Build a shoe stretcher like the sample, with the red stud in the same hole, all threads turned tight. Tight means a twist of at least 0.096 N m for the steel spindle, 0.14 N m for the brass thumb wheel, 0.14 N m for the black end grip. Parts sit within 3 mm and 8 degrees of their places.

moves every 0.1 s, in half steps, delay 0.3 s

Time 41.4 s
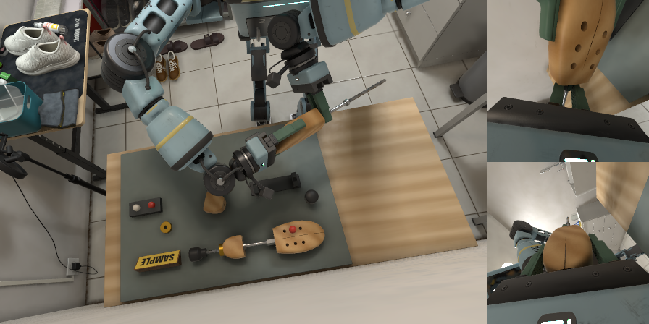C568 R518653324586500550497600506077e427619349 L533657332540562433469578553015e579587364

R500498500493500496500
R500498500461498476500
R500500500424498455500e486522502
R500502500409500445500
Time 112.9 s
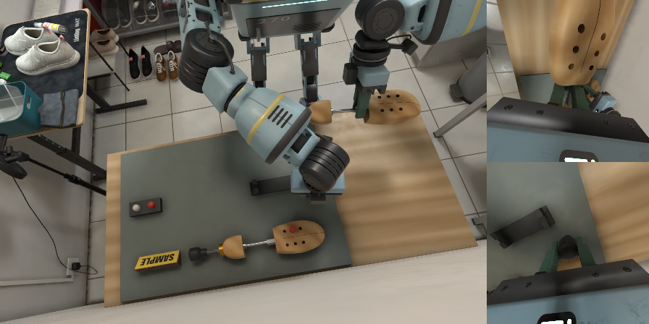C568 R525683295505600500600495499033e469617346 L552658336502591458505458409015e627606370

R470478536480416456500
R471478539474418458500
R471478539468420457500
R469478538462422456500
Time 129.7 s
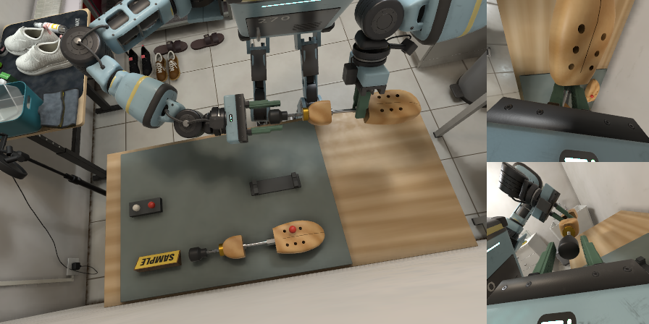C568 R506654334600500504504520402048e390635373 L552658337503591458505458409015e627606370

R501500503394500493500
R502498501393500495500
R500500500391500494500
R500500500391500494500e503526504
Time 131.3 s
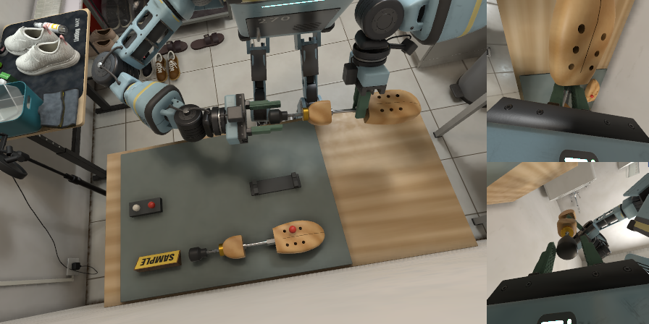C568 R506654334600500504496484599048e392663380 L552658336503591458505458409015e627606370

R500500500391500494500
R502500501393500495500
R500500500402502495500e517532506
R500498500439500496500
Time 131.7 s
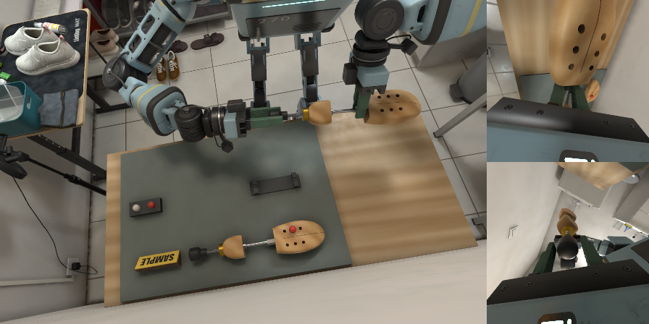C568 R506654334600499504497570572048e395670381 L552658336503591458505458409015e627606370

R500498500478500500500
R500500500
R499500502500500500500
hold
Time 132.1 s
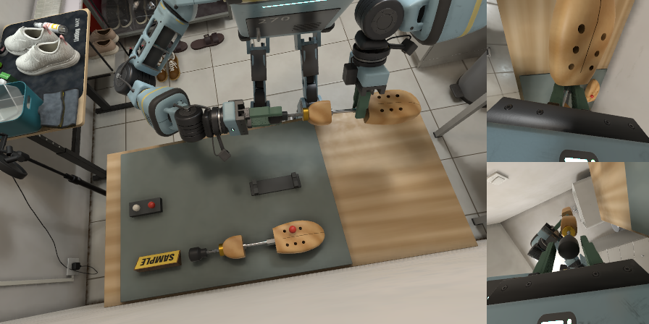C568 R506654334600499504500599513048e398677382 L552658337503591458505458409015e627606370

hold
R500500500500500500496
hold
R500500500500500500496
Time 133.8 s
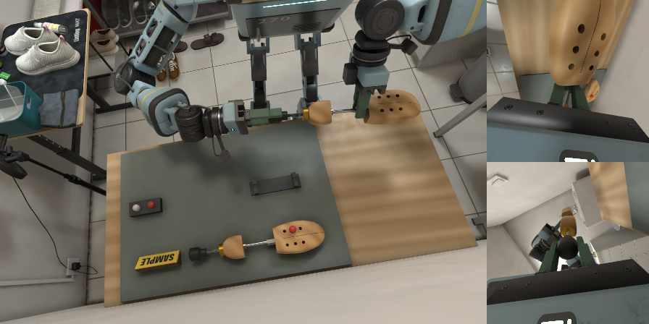C568 R506654334600499504500597526034e397676382 L552658336502591458505458409015e627606370

R501500503606498507500
R501500503606498507500e488458489
R501502503609496506500
R501500503607496505500
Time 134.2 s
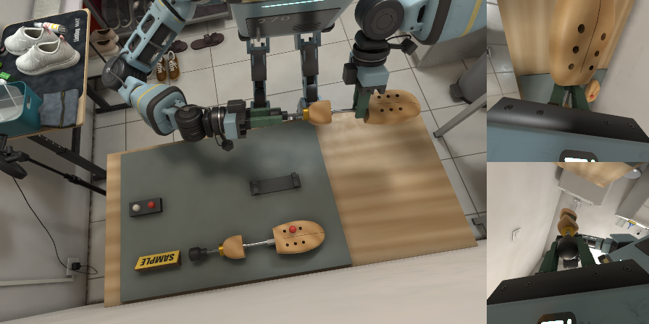C568 R506654334600499503498548587034e393668381 L552658337502591458505458409015e627606370

R501500503607498505500
R501498503607498505500e491462491
R501500503607496505500
R501498503606498504500
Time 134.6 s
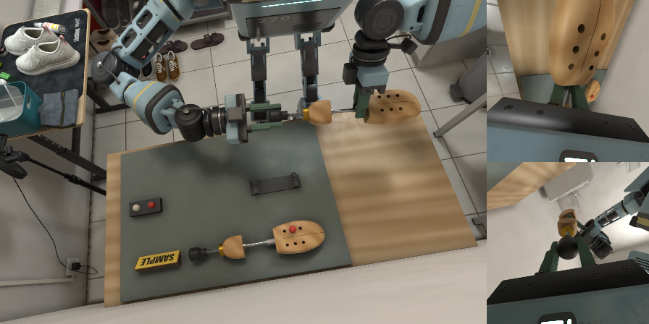C568 R506654334600499503497469595034e391660379 L552658337503591458504458409015e627606370

R501498503607498505500
R501500503607498505500
R501500503607500505500e496466494
R500500500607500505500
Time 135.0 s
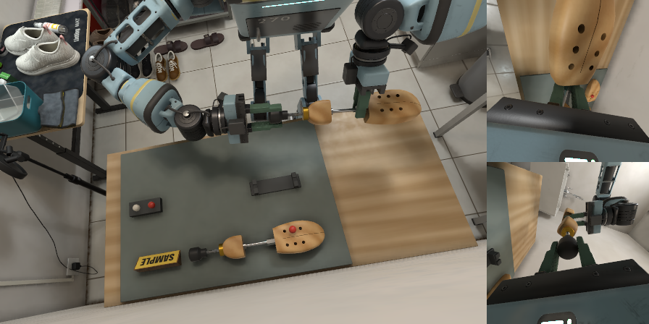C568 R507654334600500504498410543034e389653377 L552658337502591458504458409015e627606370

R500500500607498505500
R502500501607498505500
R501500503606498507500
R501500503608498508500e502462492
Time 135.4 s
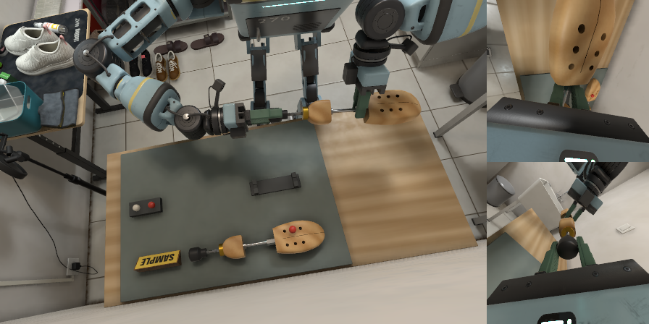C568 R506654334600499504501407463034e389646376 L552658337502591458504458409015e627606370

R501500503606498507500
R499500502606498507500
R499500502606496507500
R499500502606496504500e507464490
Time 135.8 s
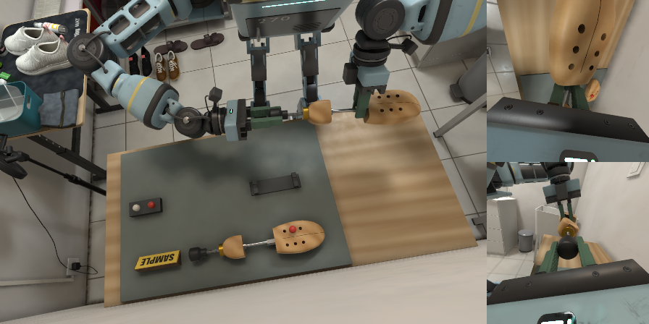C568 R507654334600499503503464407034e389640375 L552658337502591458504458409015e627606370

R499500502606498504500
R499498502607498505500
R499498502609498506500
R499500502607498505500
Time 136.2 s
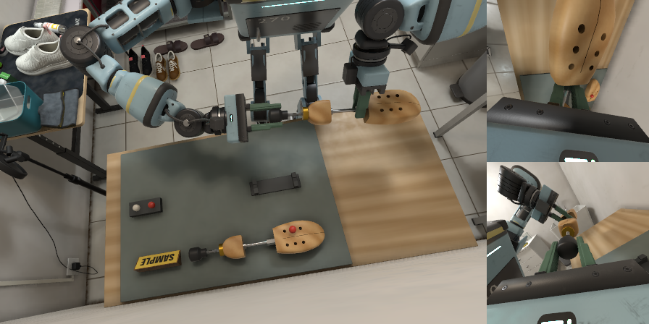C568 R507654334600499504503543410034e390633373 L552658337502591458504458409015e627606370

R500500500607500505500e513464491 Le500500500
R500500500607500505500 Le500490504
R500500500598500505500
R497502501563500505500
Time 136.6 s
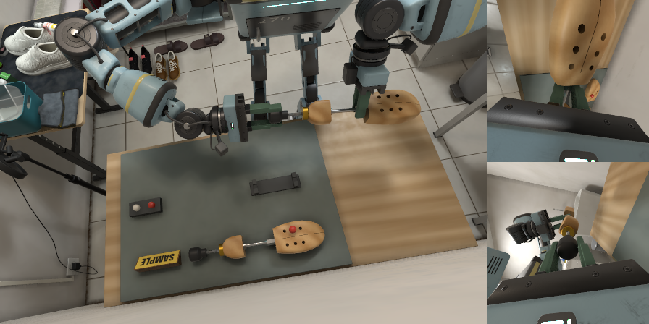C568 R507654335600499504502596470034e392626371 L552658337502591458504458409015e627606370

hold
R500500500
R500500500
R500500500501500498516
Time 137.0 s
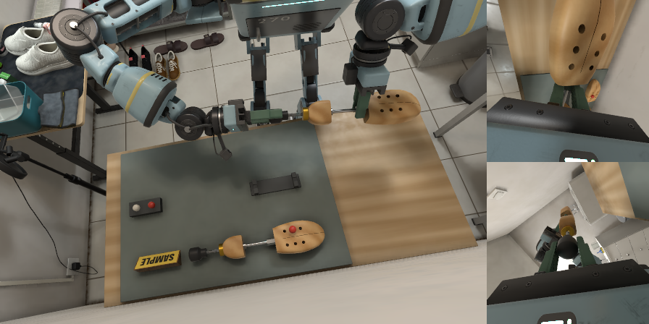C568 R507654334600499504500594533034e395619370 L552658337502591459505459409015e627605371

hold
R498500499502500501500
hold
R499500502
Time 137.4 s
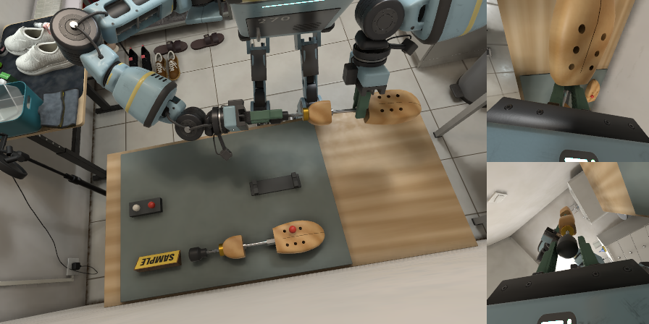C568 R507654334600499504500593537046e395619370 L552658336503591458505458409015e627605371

R488500501
R471500499
R447502498496500503500
R429502493491500504482
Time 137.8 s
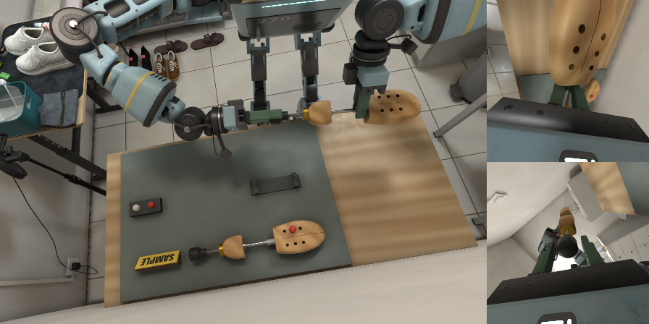C568 R506654334600499504499593538050e395619370 L552658336503591458505458409015e627605371

R419508483478498513500e463508546
R414516474460496525500e466512545
R415526464442490535500e476504535
R418532454428484544500e488500519 L497498501
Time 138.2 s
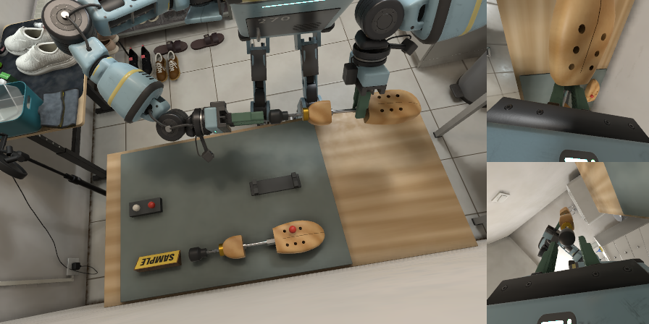C568 R496654334600501504498594535041e390618376 L552658336503591458505458409015e627605371

R419534447424476549500e498498504 L489502499
R419534447424468549500e505494494 L478506495
R416534448427460550500e513488484 L459514493
R415534447432452550500e514492480 L442522491
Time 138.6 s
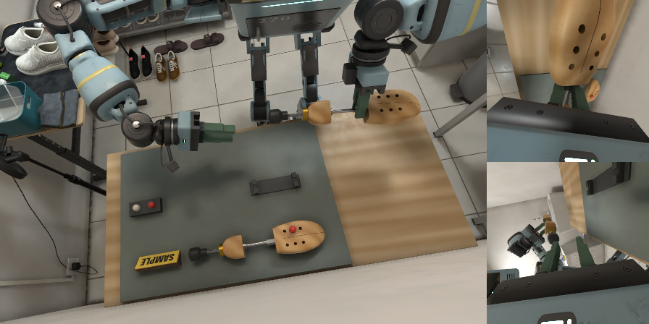C568 R475660325594533504468594486032e384619384 L551658337503591458505458409015e627605371

R415532447438446551500e520490474 L428528488500498500500
R414532449442440551500e522494471 L419530488
R414528449450434551500e526496466 L414532488
R414528449456430552500 L415532486499500502500
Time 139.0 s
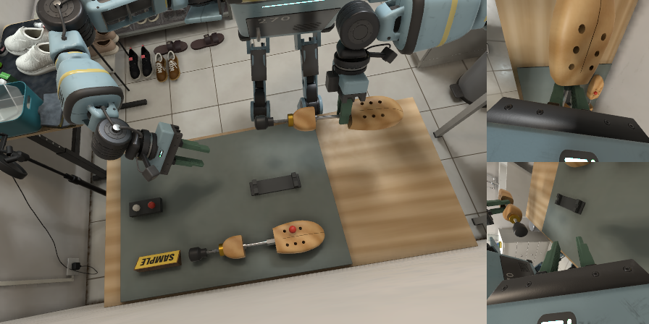C568 R456667313574568504453555431032e386618382 L541662335503591458505458409015e618605365

R414528449464426553500 L417534487499498502500
R414524449471424553500 L417530487
R421528453480428548500 L417532487
R431534460488436541500 L420532486499500502500
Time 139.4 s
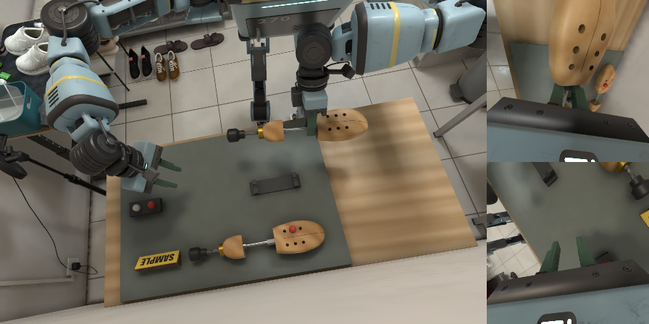C568 R437673302540592502484509402032e391617375 L523670331504591458506458409015e599608356

R452540471494454530500 L431536490500498500500
R472542484497470519500 L445540492
R488536492499486511500 L465544493
R496526498e506502492 L481546497
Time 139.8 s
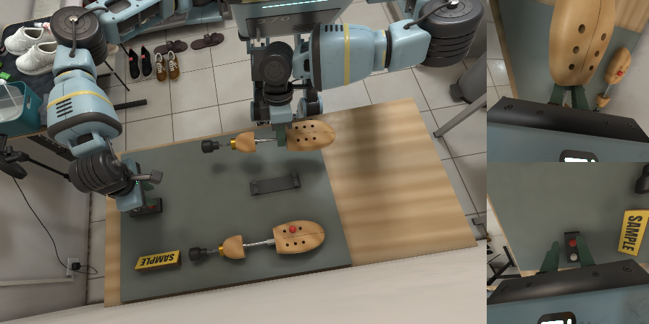C568 R422679293509600501529498404032e399616367 L507677329505591458507458410015e581614352

R502514501 L494544499
L500540500
L502530501
L500516500
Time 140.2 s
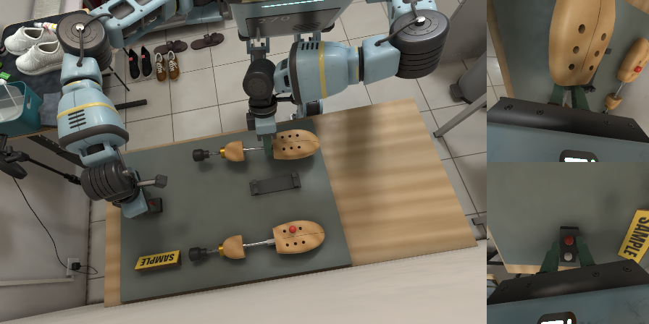C568 R417687291500600500541500409032e401618364 L498689327505591458507458410015e571620352

L499510502
hold
L500504500500500500500
hold
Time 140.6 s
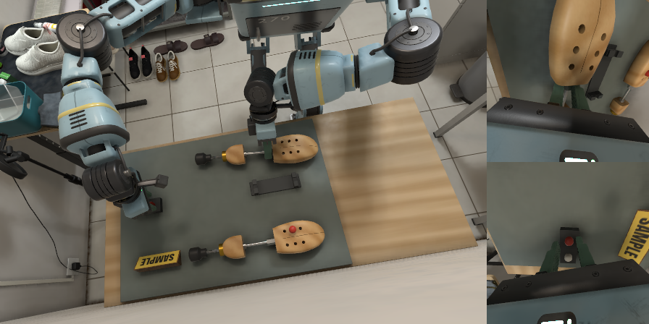C568 R418687291500600500541500409032e401618364 L498695327505591458508458410015e570624351

hold
R499504497500498500500 L500504500501500498510
R496510495 L500504500501500498507
R496518495
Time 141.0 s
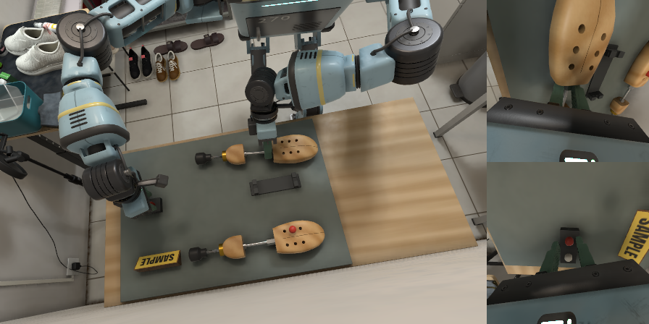C568 R418687291500600500541500409032e401618364 L498695327504591458508458410015e570625351

R496522495
R497520496
R498516499
hold
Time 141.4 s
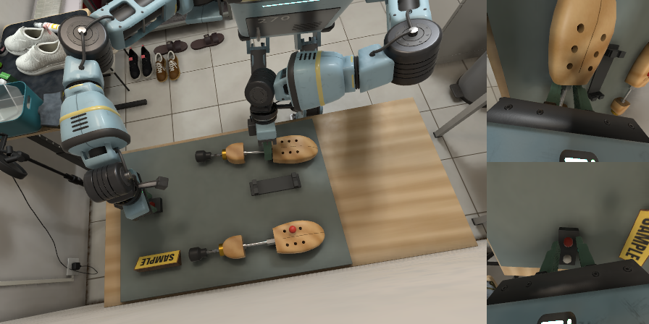C568 R417690290500600500542500409032e401619364 L498696327504591458508458410022e570625351

hold
R500500500500500500468
hold
hold
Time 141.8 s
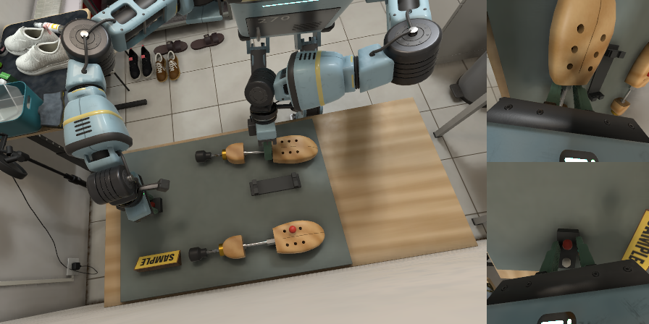C568 R417693290500600500542500409032e402621363 L498696327505591458507458410022e570625351

hold
hold
hold
R500494500 L501494503
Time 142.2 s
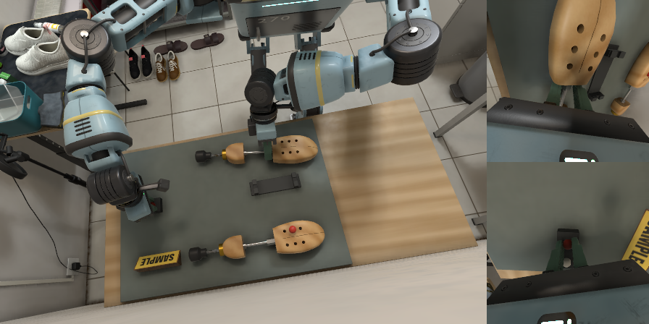C568 R417693290500600500542500409016e402621363 L498696327505591458507458410022e570625351

R500484500 L499484506
R500464500 L498472513
R500448500 L498460517
R504432502 L498444521
R511424505500496500500 L502432523
R533434515500486500500 L518426523
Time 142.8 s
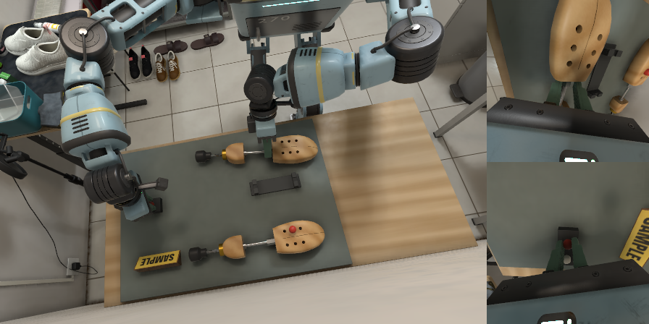C568 R417689290500600500542500409016e401619364 L498692329504591458507458410022e570623351

R556454526502476501500 L537430521e536452509
R584476538502464501500e503474508 L562444516e563456509
R604492546501454498500e504478505 L587458511
R615500552501450498500e510482498 L601468509
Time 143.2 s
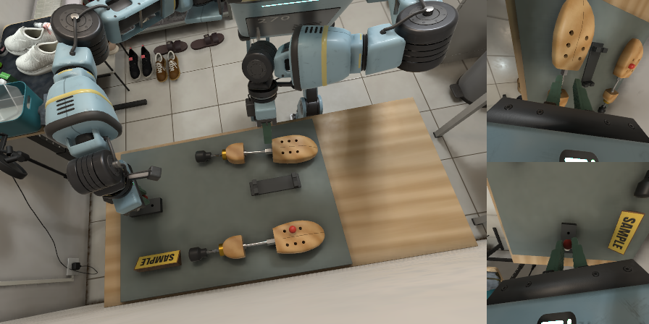C568 R420674291500600500546500411016e401613366 L499678333505591458507458410022e573615352

R617504553501450498500 L608476508
R617502553500450500500 L611478507
R617504553502450501500 L611478507
R617504553503450499500 L613476508
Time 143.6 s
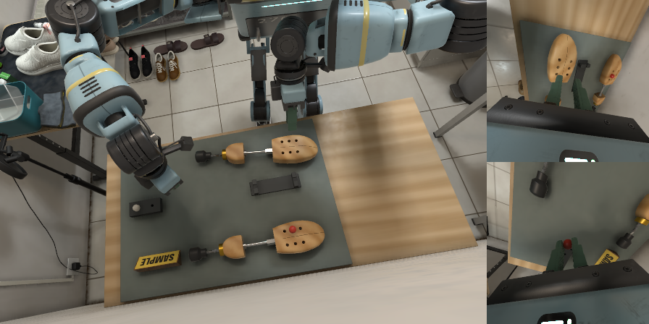C568 R438671300500600500569500427016e402608367 L514669336504591458507458410022e591607355

R615504552501450498500e549486474 L611478507e608498557
R617502553501450498500e559484472 L611478507e605500567
R615502552501450498500e566490468 L611476507499498497500
R615504552501450498500e573494467 L613476508
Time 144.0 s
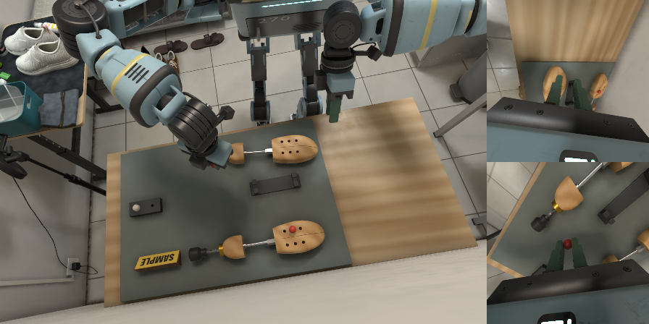C568 R467672313499600500593501463016e410606362 L541663338504591458507458410022e616607363

R612506553500452500500e578494470 L610478509
R602512547500456500500e576500474 L602478507
R586518539501462498500e567506478 L588480507
R557528525501474498500 L565486504
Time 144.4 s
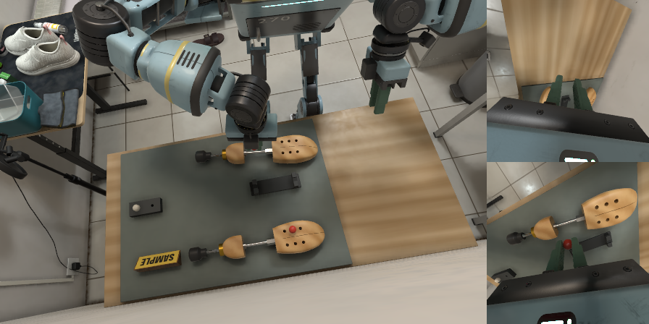C568 R493672324500600500600500501016e424603355 L566658340505590458508457410022e638608380

R531536514500486500500 L541492503
R512532506 L518496500
R504522502
R498512499501500498500 L500500500
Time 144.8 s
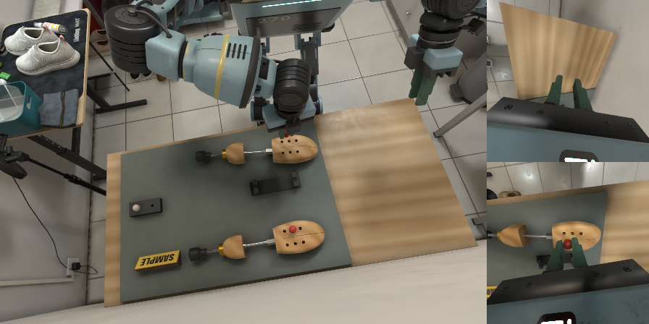C568 R511675333500600500596500528016e439604350 L583654341505590458508457410022e652614396

hold
R500500500
hold
hold
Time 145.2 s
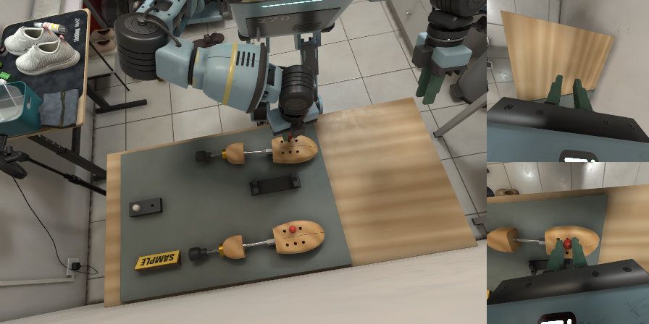C568 R513681334500600500595500531016e441607349 L587653341505591458508458410022e653615398

R499502497
R499506497
R499510497
R501512498
R501512498
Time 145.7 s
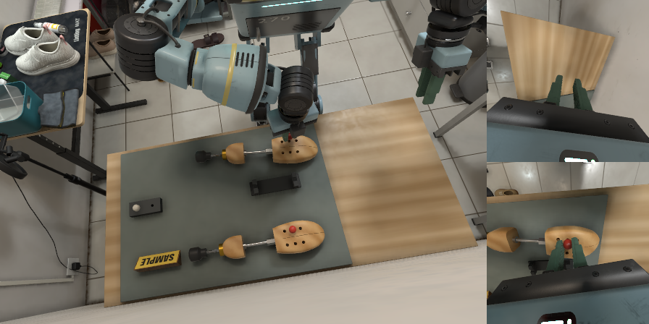C568 R513682334500600500595500531016e441607349 L587653342505591458508458410022e653615398

R501512498
R501510498
R500510500
R500510500
